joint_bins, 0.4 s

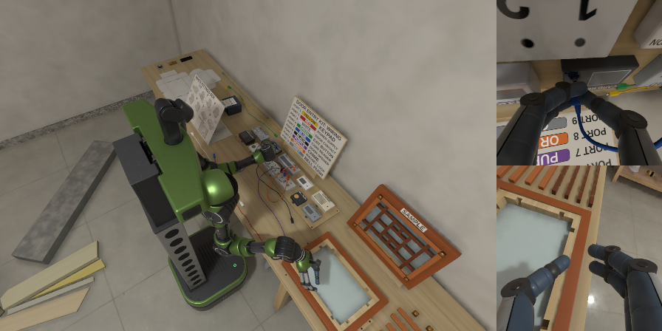R joints 55 -6 140 14 -89 91, 302 -595 152, 0 -77 -64, -92 -25 30, 21, tips 0 -20 146, 12 19 146, -12 19 146. L joints -19 14 96 -62 -89 -69, 655 180 60, 63 19 -75, -5 98 21, 0, tips 0 7 143, 12 1 142, -12 -14 147. Torso joints 560. Base. Camera -101 -710 1360, 33 52 -79, 85 -53 0

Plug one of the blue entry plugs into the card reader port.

128 128 128 128 128 128 43 128 128 128 128 128 128 128 128 128 128 128 125 128 129 131 0 128 122 124 128 133 125 128 134 124 128 128 128 128
